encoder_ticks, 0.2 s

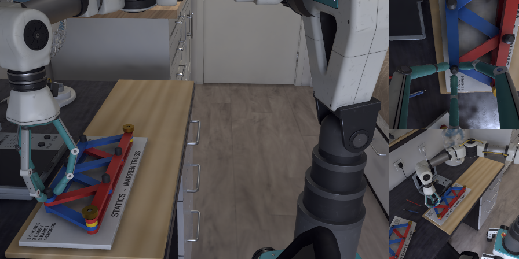R joints 97 7 -95 58 -87 83 97, 645 94 69, 1 4 -100, -69 72 2, 21, tips 0 -17 199, 15 8 199, -15 8 199. Torso joints 255. Base. Camera 495 778 513, -16 -88 -44, -98 19 0
3150,2124,964,2710,1062,2996,3157,21,0,-17,199,15,8,199,-15,8,199,255,0,0,2048

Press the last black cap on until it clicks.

3153,2120,964,2705,1063,3002,3156,23,0,-17,199,15,9,199,-14,9,199,255,0,0,2048
